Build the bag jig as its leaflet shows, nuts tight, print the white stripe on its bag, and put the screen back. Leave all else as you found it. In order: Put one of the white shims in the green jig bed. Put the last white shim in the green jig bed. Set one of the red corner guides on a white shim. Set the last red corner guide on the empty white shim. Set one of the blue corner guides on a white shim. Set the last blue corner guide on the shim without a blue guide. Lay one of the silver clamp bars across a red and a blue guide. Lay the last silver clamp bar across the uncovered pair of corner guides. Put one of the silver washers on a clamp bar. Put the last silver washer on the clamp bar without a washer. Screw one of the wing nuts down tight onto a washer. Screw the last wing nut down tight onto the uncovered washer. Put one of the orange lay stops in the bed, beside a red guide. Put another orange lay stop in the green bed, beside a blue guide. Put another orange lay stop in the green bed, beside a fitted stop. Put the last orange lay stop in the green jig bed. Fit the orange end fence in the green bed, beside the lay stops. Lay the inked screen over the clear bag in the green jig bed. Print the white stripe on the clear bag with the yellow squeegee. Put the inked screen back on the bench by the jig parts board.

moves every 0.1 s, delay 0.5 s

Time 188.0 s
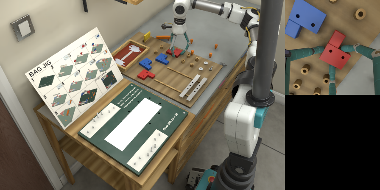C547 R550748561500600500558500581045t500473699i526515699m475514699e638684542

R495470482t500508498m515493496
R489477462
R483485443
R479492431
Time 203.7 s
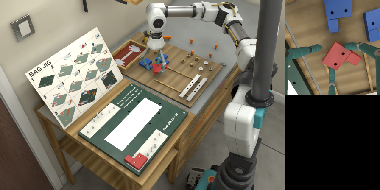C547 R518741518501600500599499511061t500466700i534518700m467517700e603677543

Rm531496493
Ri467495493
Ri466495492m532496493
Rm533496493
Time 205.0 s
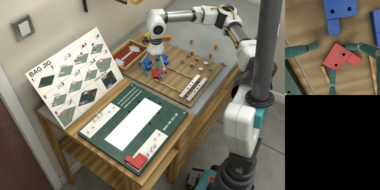C547 R518748518500600500599500511070t500455700i533521699m466521699e603680543

Ri485499498m515499498
Ri487499499m514499499
Ri488498499m513498499
Ri489498499m512498499
Ri490498499m511498499
R501499499i491498499m510498499
R501493499i492498500m509498500
R501487499i493498500m508498500
R500487499i494498500m507498500
Ri495498500m506498500
Ri496499499m505498499
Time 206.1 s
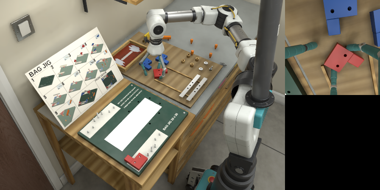C547 R518748518500600500599500511073t500454699i534523699m465524699e603680543

Ri496499499m504498499
R501498498i497499499m503498499
Rt500501500i496497500m504497500
R501492498t500507500i500498500m501498500
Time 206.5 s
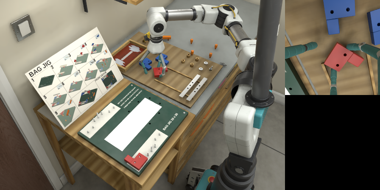C547 R518744518500600500599500511073t500454699i535523700m466523700e603679543

R500483499501499500500t500512500m500499500
R501474500501495500500t500502499i495497499m505497499
R503470500500488500500t500502499i489494498m511494498
R506477501500478500500t500506498i482490496m517490496
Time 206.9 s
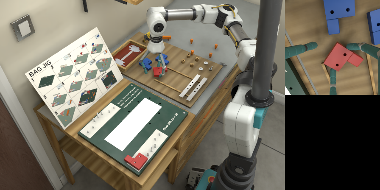C547 R518744518500600500599500511073t500454699i535522699m465522699e603679543

R508490502500469500500t500509498i482491496m518491496e509497501
R508500502500468500500t500506499
R506503502500473500500i483496497
R504502501500482500500
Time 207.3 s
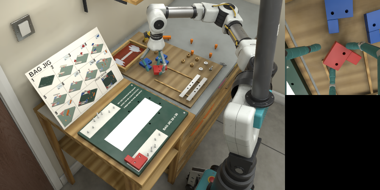C547 R519738518500600500599500516066t500461699i535519699m466518699e603676543

hold
R501499499
hold
hold
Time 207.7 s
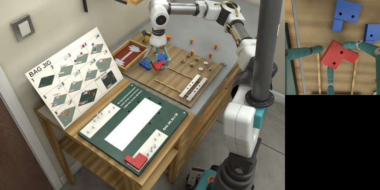C547 R521736519500600500587500549056t500470697i534513698m467513699e606676543

R500501498501503499500
R499504498502506498500
R498508498504510496500
R497512498506513494500
R497513498507515494500
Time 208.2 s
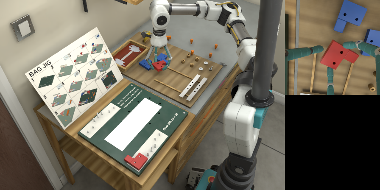C547 R522736520500600500583500556056t500470697i534513698m467513699e607676543

R497514498507515494500
R498513498506512496500
R499512498504507497500
R500512499502504499500
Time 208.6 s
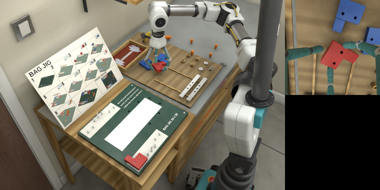C547 R521739520504600504588495547056t500470697i534513698m467513699e603676543

R500510499
R500507498
hold
hold
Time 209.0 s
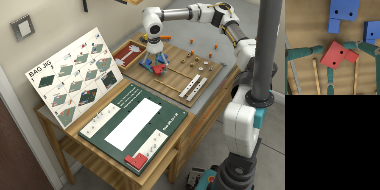C547 R521744520511599510593487533056t500470697i534513698m467513699e597677542

hold
Ri483496497m517496497
Rt500495501i489500499m511500499
Rt500486502i501506501m499507501
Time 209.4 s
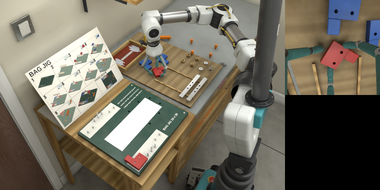C547 R521747520511599510594486532056t500470697i534513698m467513699e597678542

Rt500482502i508511501m491511501
Rt500483501i509511500m490511500
R500500499t500485501i508507500m491507500
Rt500488501i503502500m497503500
Rt500489501
Rt500489501m501499500
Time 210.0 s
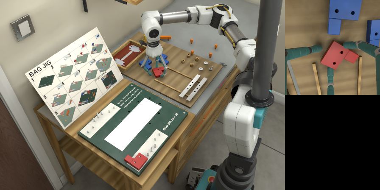C547 R521747520511599510594487532064t500463698i536517699m465517700e597678542

hold
Rt500490500
Rt500490500
hold
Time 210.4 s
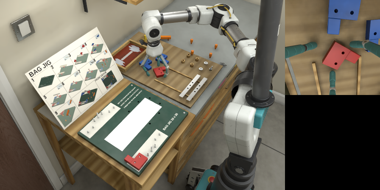C547 R521747520511599510594487532087t500453699i544526699m456526700e597678542

hold
R500497499500496500500t500498500
R501493500498492500500t500505500i494496500m506496500
R503491501497486501500t500511499i487492499m513493499
R505491502495482502500t500517498i481489497m519489497
R506495503494478503500t500500501i502502500m497502500
R506499503494477504500t500494501e521502503
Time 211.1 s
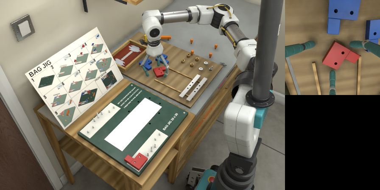C547 R521746520510599509594487532089t500449699i544526699m456525700e597678542

R505502503495479504500i511506502
R505503502496482504500m497502500
R504506501497485503500
R503508501498489503500
